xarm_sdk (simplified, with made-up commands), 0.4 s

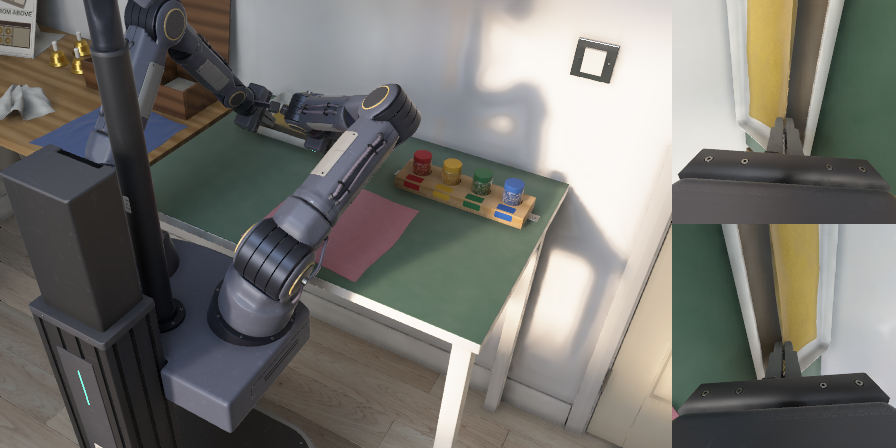R 634 1 31, 71 0 -70, 70 -1 71, 2. L 635 206 29, 70 -1 -71, -71 1 -70, 2. Base. Camera -648 -713 912, 69 38 -61, 50 -87 2
right.set_servo_cartesian([633.6, 1.0, 31.1, 134.5, -0.2, 89.6])
right.set_gripper_position(15)
left.set_servo_cartesian([634.9, 206.5, 29.0, -135.2, -0.1, -90.6])
left.set_gripper_position(18)
base.move(0.0, 0.0, 0.0)

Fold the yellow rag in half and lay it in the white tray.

right.set_servo_cartesian([634.1, 0.6, 31.1, 134.5, -0.2, 89.6])
right.set_gripper_position(132)
left.set_servo_cartesian([634.6, 206.4, 28.8, -135.1, 0.1, -90.5])
left.set_gripper_position(107)
base.move(-0.1, 0.2, 0.0)
